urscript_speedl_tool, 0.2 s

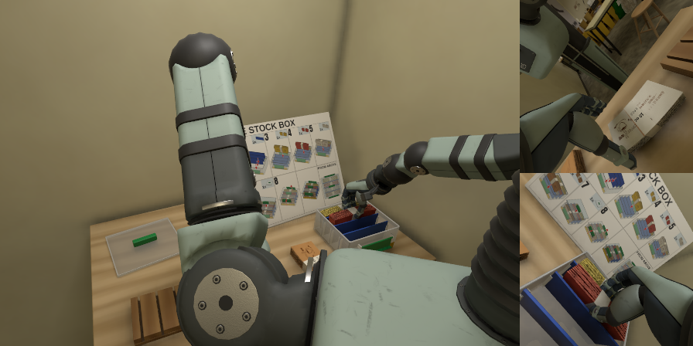R 267 504 705, -1 100 0, -46 0 89, 23, tips 12 20 104, 18 55 105, 3 55 105, -10 54 102. L -7 523 492, 0 100 1, -39 -1 92, 81, tips 13 10 103, 18 -89 104, 4 -89 106, -10 -91 102. Base. Camera 584, 1 49 87, 100 -3 0

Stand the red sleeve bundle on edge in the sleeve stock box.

speedl(in_tool([0.000, 0.000, 0.000, 0.00, 0.00, 0.00]), a=5) # right
rq_move(229) # right
set_thumb([0.000, 0.000, 0.000]) # right
set_index([0.000, 0.000, 0.000]) # right
set_middle([0.000, 0.000, 0.000]) # right
set_ring([0.002, 0.001, -0.005]) # right
speedl(in_tool([0.000, 0.000, 0.000, 0.00, 0.00, 0.00]), a=5) # left
rq_move(0) # left
set_thumb([0.000, 0.000, 0.000]) # left
set_index([0.000, 0.000, 0.000]) # left
set_middle([0.000, 0.000, 0.000]) # left
set_ring([0.000, 0.000, 0.000]) # left
set_base([0.000, 0.000, 0.00])
